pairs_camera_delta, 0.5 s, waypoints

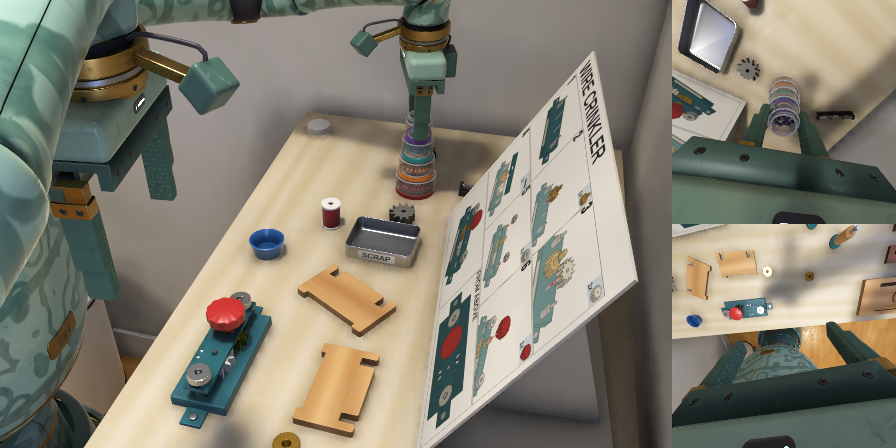R -151 4 543, 2 80 60, -15 60 -79, 110. L 118 -144 1039, 2 80 60, -4 -60 80, 38. Base. Camera 622, -2 -80 -60

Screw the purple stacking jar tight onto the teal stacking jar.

R: position x=+2 y=+0 z=+1 rotation rx=-0.1 ry=-0.1 rz=+0.1 | L: position x=+2 y=+9 z=+7 rotation rx=+0.6 ry=+20.6 rz=+15.8 grip=-10 | base forward=+0 left=+0 turn_left=+0.0
